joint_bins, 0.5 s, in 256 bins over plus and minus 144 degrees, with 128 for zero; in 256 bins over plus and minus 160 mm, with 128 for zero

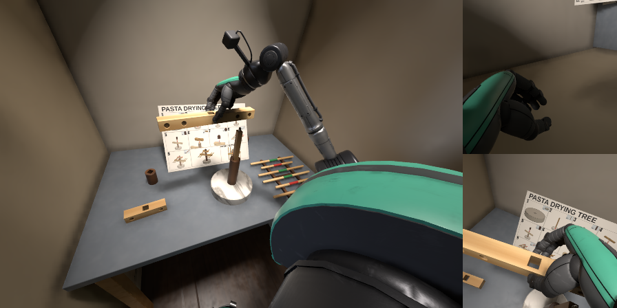R joints 26 65 19 117 75 -92 49, 469 -356 338, 12 44 -89, 95 -32 -3, 27, tips 15 25 124, 24 67 126, 7 67 126, -10 43 56, -22 42 51. L joints 136 -5 -50 48 47 -108 -28, 521 17 673, 49 59 -64, -68 72 15, 20, tips 15 -30 125, 21 -64 125, 4 -64 125, -12 -65 122, -28 -67 109. Torso joints 228. Base. Head -45 31. Camera 127 -64 532, 52 -61 -60, -70 -70 10

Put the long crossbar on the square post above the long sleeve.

119 119 148 130 126 120 121 31 129 128 128 128 128 128 128 128 128 128 128 128 128 128 128 128 128 128 128 128 128 128 53 128 128 128 128 128 128 128 128 128 128 128 128 128 128 128 128 128 128 128 128 128
